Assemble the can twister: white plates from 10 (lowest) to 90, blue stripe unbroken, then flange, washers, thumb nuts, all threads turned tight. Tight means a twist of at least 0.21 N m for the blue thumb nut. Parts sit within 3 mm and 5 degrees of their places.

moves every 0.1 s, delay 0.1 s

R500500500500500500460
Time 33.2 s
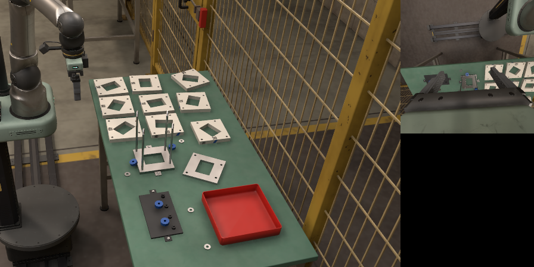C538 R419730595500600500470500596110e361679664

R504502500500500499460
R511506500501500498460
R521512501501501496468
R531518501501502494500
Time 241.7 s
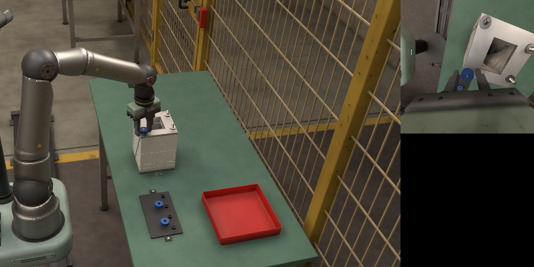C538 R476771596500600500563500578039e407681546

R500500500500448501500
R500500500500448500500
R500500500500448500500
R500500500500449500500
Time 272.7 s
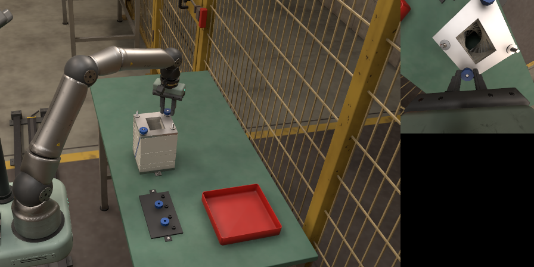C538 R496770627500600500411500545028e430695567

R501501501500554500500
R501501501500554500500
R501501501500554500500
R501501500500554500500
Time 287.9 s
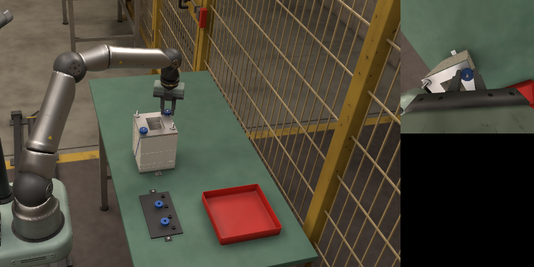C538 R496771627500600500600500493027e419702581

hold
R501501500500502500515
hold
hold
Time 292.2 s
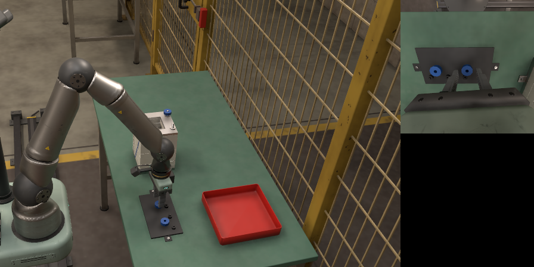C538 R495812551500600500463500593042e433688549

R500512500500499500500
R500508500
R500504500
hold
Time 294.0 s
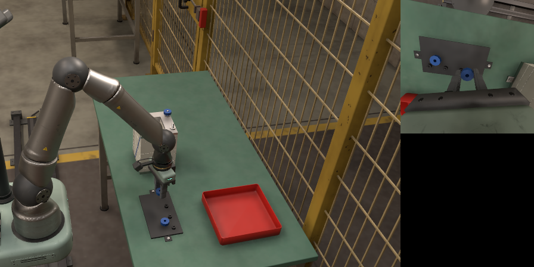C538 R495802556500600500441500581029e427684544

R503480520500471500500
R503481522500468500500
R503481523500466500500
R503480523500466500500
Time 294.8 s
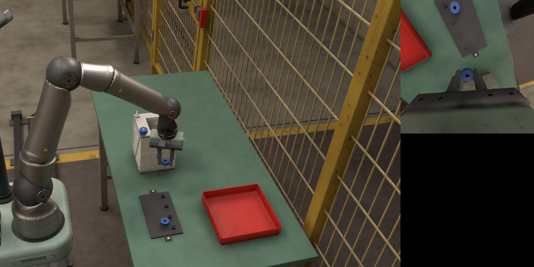C538 R498784575500600500400500492029e424683543

R503480523500466500500
R503480523500466500500
R503480523500466500500
R503480523500466500500
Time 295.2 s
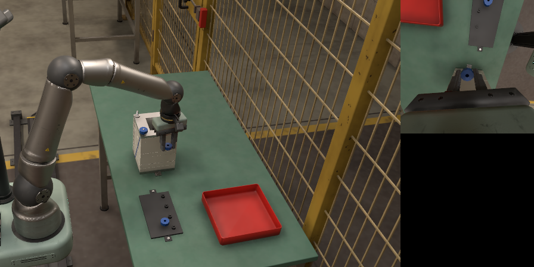C538 R499774586500600500418500442029e425684544

R504480522500466500500
R503481522501466500500
R503482523501467500500
R503482523500468500500
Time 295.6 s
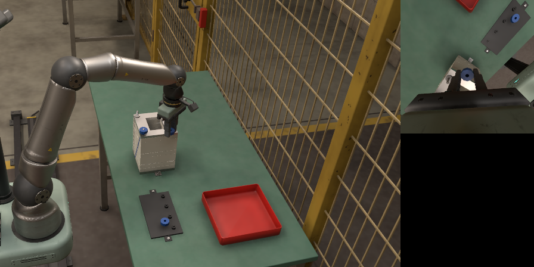C538 R500766596500600500458500409029e428685546

R503484522500469500500
R502489519500473500500
R502493517500477500500
R502499514500479500500
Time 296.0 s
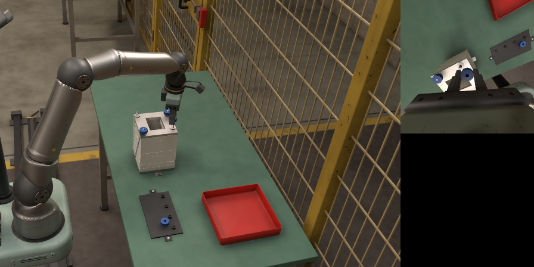C538 R501760605500600500500500400029e431688549

R502506510500480500500
R501509506500483500500
R500509503501486500500
R500507501501491500500
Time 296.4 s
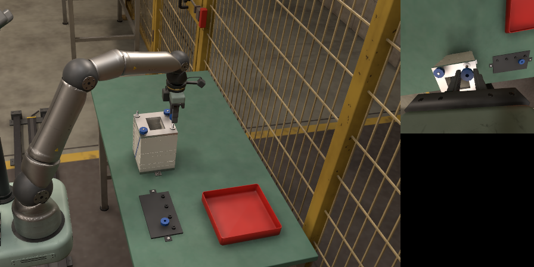C538 R502764608500600500526500404029e434689550

R500505500500495500500
hold
R500501500500499500500
hold
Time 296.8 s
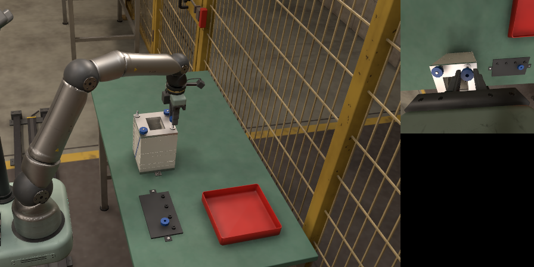C538 R502765608500600500531500405029e434689550

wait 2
R500501500
R500503500
R500507500e498500504
R500510500
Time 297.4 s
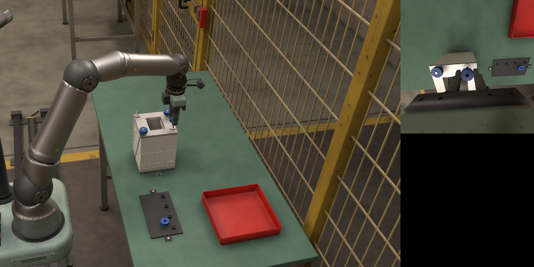C538 R502766608500600500531500405029e434689551

R500511500
R500509500
R500505500
hold
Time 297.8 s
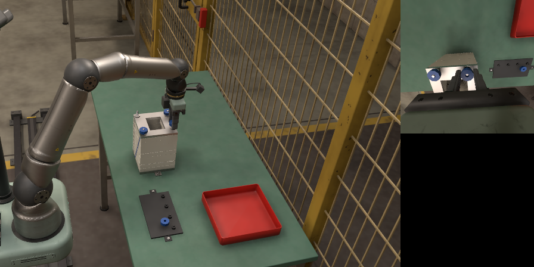C538 R502770608500600500531500405029e434689552

hold
R500502500500523500500
R500502500500546500500
R500502500500554500500
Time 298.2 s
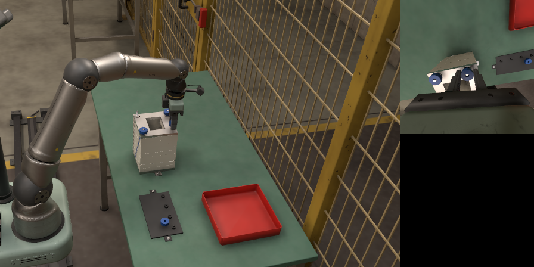C538 R502770608500600500498500400029e433689553

R500502500500555500500
R500502500500555500500
R500502500500554500500
R500502500500554500500e493502510
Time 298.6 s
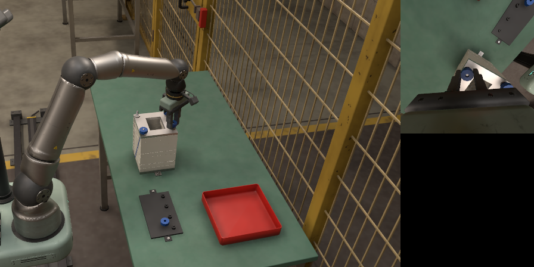C538 R502770608500600500425500434029e431690555

R500502500500555500500
R500502500500555500500
R500502500500555501500
R500502500500555501500
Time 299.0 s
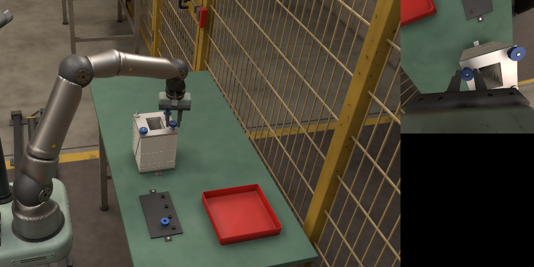C538 R502770608500600500401500512029e428690559

R500502500500554500500e493503511
R500502500500554500500
R500502500500555500500
R500502500500555500500
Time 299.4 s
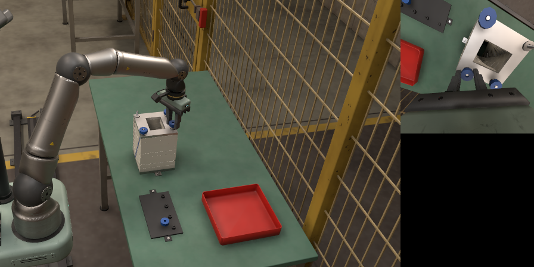C538 R502770608500600500442500581029e426691563

R500502500500555500500
R500502500500555500500e493504512
R500502500500554500500
R500502500500554500500
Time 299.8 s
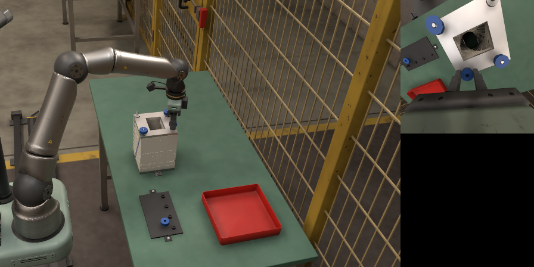C538 R502770608500600500521500598029e423693568

R500502500500555500500
R500502500500555500500e492507515
R500502500500555500500
R500502500500555500500
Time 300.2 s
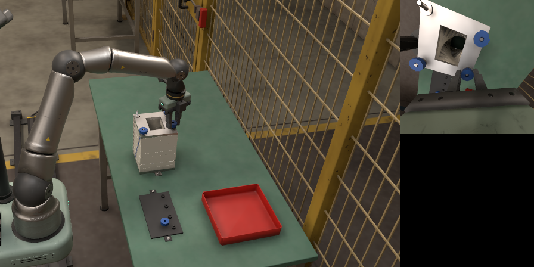C538 R502770608500600500587500550029e420696573

R500502500500554500500
R500502500500554500500e492511517
R500502500500555500500
R500502500500555500500
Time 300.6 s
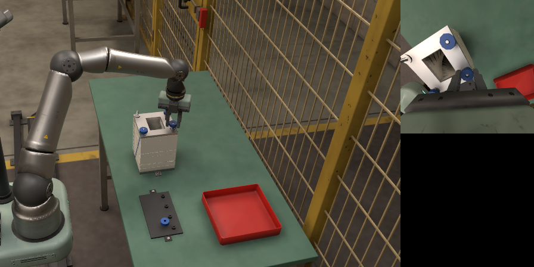C538 R502770608500600500595500469029e417700580

R500502500500551500500
R500502500500532500500
hold
hold
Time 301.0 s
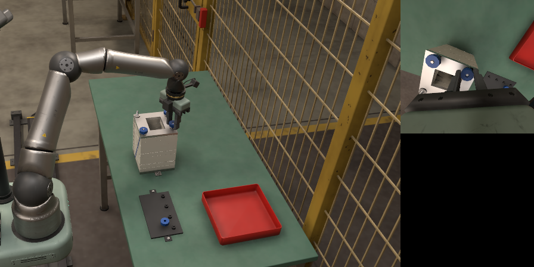C538 R502770608500600500570500428029e415703584

hold
R500502500500498500510
R500502500500491500500
R500501500500474500500
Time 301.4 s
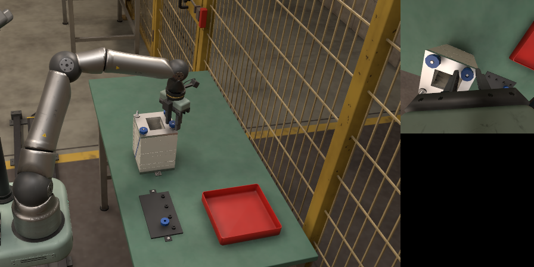C538 R502771608500600500574500433039e415702583

R500499500500457500500e504492490
R501499500500450500500
R500500500500449500500
R500500500500448500500
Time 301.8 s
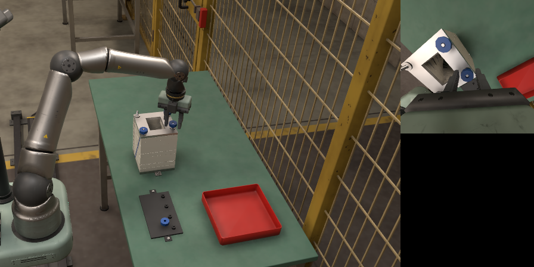C538 R502771608500600500600500498039e418698578

R500500500500448500500
R500500500500448500500
R500499500501448500500e506494488
R500499500500449500500
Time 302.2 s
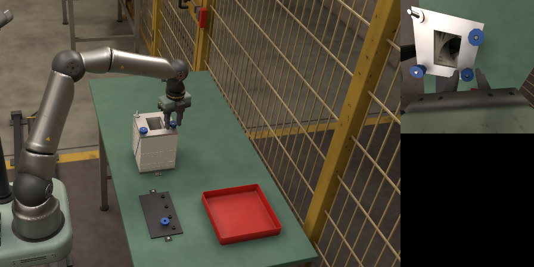C538 R502771608500600500570500571039e421695571

R500500500500449500500
R500500500500448500500
R500500500500448500500
R500500500500449500500
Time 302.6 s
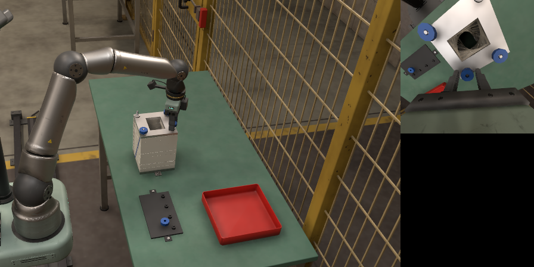C538 R502771608500600500498500600039e424692566

R500500500500449500500e505497493
R500500500500448500500
R500500501500448500500
R501500499500449500500
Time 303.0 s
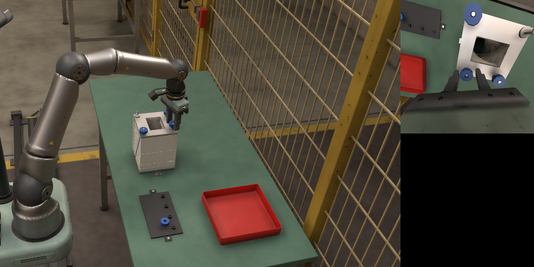C538 R502771608500600500427500568039e426691562

R500500500500449500500
R499500500500448500500
R500500500500448500500e504499494
R500500500500448500500
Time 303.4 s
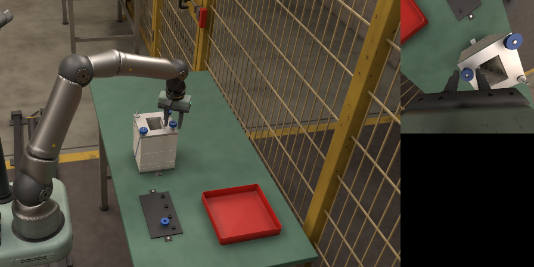C538 R502771608500600500400500496039e429690558

R500500500500448500500
R500500499500449500500
R500500500500449500500
R500500500500448500500
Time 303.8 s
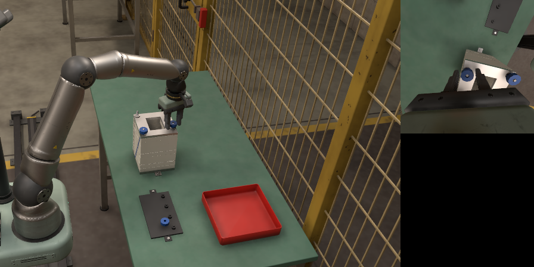C538 R502771608500600500433500425039e432690555

R500500500500452500461e503500496
R500500500500473500500
R499501500500499500500
R499501500500526500500
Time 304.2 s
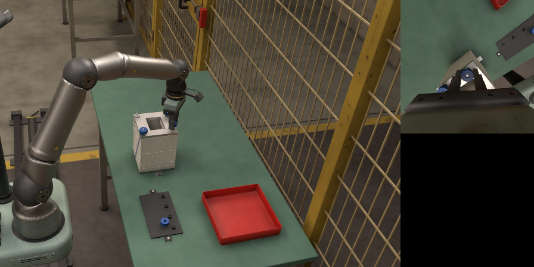C538 R502771608500600500468500405027e432690554

R500501500500546500500
R500501500500553500500
R500501500500554500500
R500501500500554500500
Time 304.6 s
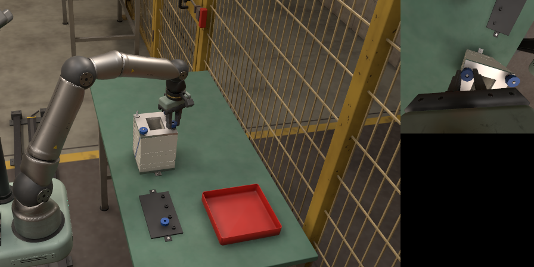C538 R502771608500600500412500453027e431690556

R500501500500554500500e493502510
R500501500500554500500
R500501500500555500500
R500501500500555500500
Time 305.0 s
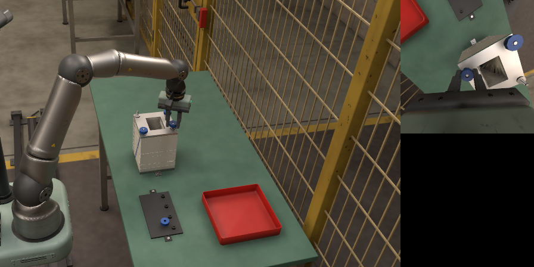C538 R502771608500600500406500534027e428691560

R500501500500554500500
R500501500500554500500e493503512
R500501500500554500500
R500501500500554500500
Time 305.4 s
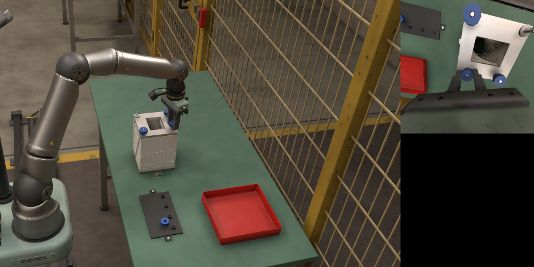C538 R502771608500600500462500593027e425692564

R500501500500555500500
R500501500500555500500
R500501500500554500500e493506514
R500501500500554500500
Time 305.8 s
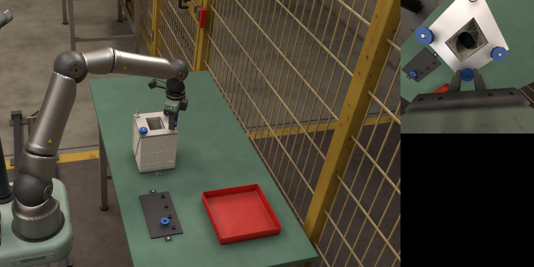C538 R502771608500600500544500590027e422694569

R500501500500554500500
R500501500500554500500
R500501500500554500500e493509515
R500501500500554500500
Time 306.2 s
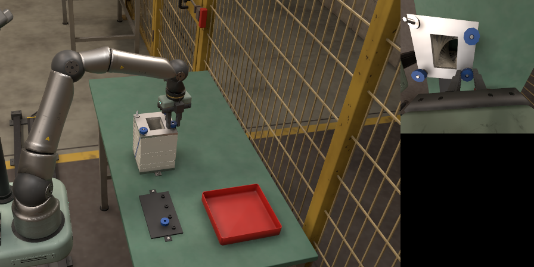C538 R502771608500600500596500527027e419697575

R500501500500554500500
R500501500500554500500
R500501500500555500500e493513518
R500501500500554500500
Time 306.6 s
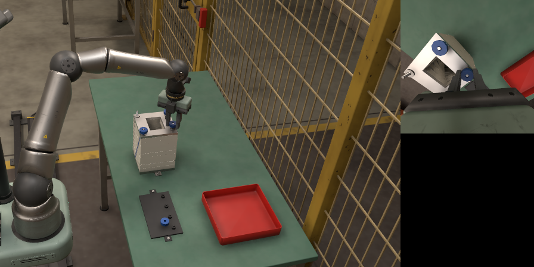C538 R502771608500600500585500447027e416701582

R500501500500550500500
R500501500500531500500
R500501500500511500500
hold
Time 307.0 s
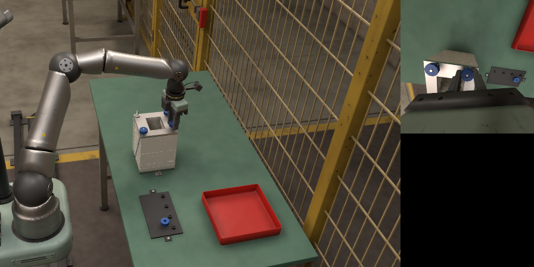C538 R502771608500600500550500413027e414705586

hold
R500501500500497500512
R500501500500490500500
R500500500500472500500
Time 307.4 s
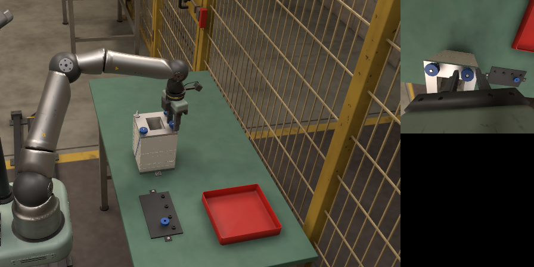C538 R502771608500600500556500417039e414704585

R500500500500455500500
R501499500500448500500e505489487
R500499500500446500500
R500500500500446500500
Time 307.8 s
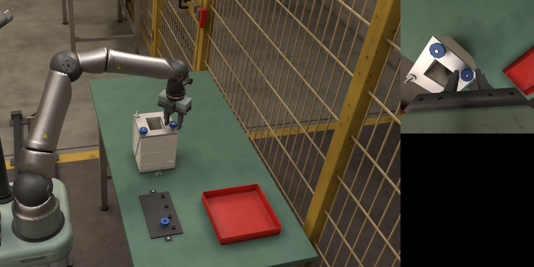C538 R502771608500600500598500478039e417699579

R500500499500446500500
R500500500500446500500
R500500500500446500500e506493487
R500500500500446500500
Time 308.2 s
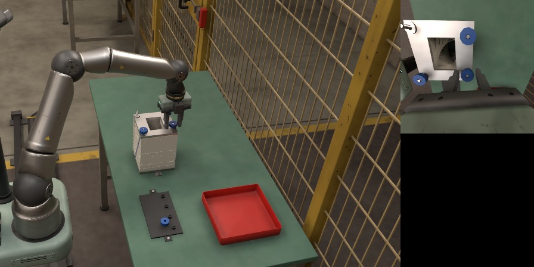C538 R502771608500600500582500558039e420695573

R500500500500446500500
R500499500500446500500
R500500500500446500500e506496490
R500500500500446500500
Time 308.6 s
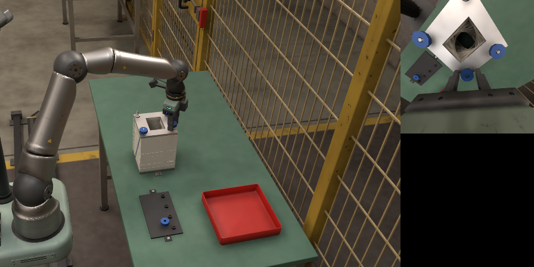C538 R502771608500600500512500599039e423693567

R500500500500446500500
R500500500500446500500
R500500500500446500500
R500500500500446500500
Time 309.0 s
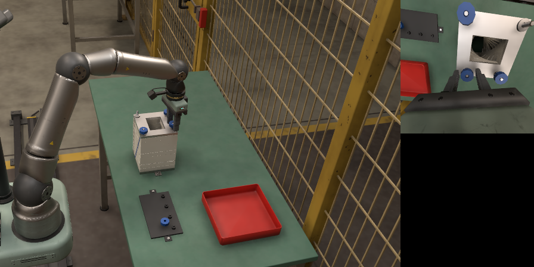C538 R502771608500600500434500575039e426691562

R500500499500446500500e505499494
R500500500500446500500
R500500500500446500500
R500500500500446500500
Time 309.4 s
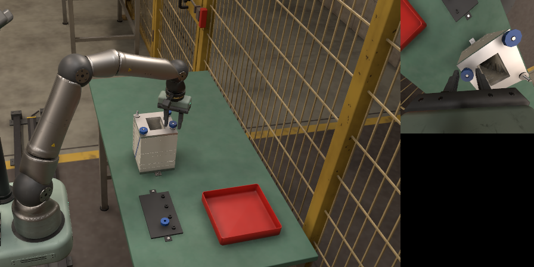C538 R502771608500600500400500502039e429690559

R500500500500445500500
R500500500500446500500
R500500500500446500500
R500500500500446500500e503499496
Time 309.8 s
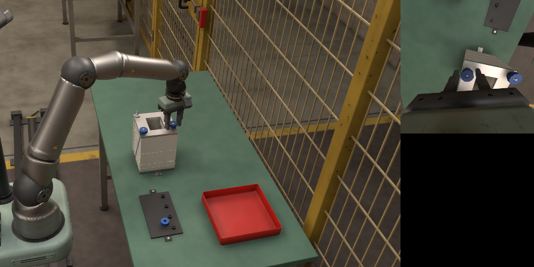C538 R502771608500600500432500427039e432690555

R500500500500450500461
R500500501500472500500
R500500500500499500500
R501500500500526500500
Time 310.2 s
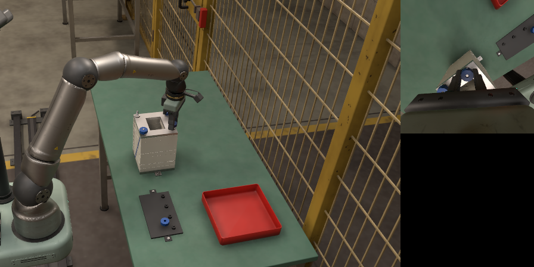C538 R502771608500600500468500405027e433690554

R501500500500546500500
R501500500500553500500
R500500500500555500500
R500500500500555500500
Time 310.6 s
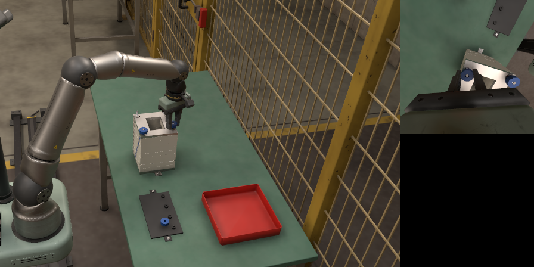C538 R502771608500600500412500453027e431690556

R500500500500555500500e493502510
R500500500500554500500
R500500500499554500500
R500500500499554500500
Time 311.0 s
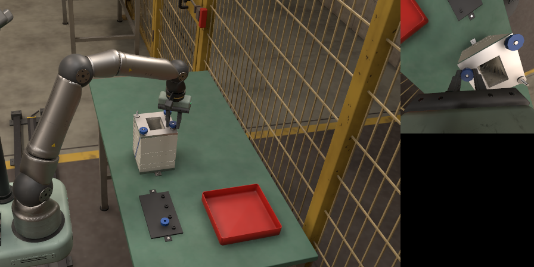C538 R502771608500600500406500534027e428691560

R500500500500554500500
R500500500500555500500e493503511
R500500500500554500500
R500500500500554500500
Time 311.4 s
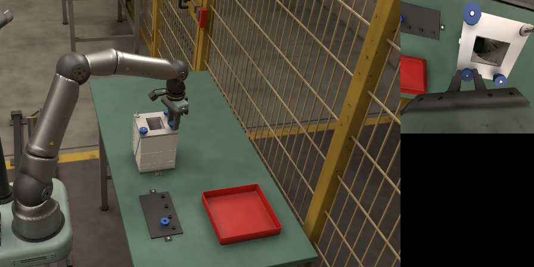C538 R502771608500600500463500593027e425692564

R500500500500554500500
R500500500500554500500
R500500500500554500500e492506514
R500500500500554501500
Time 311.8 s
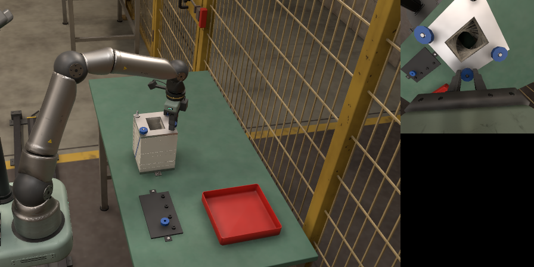C538 R502771608500600500544500590027e422694569

R500500500500555501500
R500500500500554500500
R500500500500554500500
R500500500500554501500e493510517
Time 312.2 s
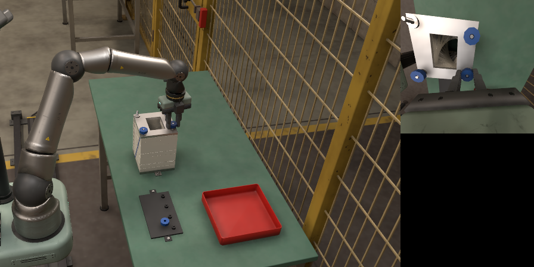C538 R502771608500600500596500527027e419696574

R500501501500554501500
R500501501500554500500
R500501501500554500500
R500501500500555500500
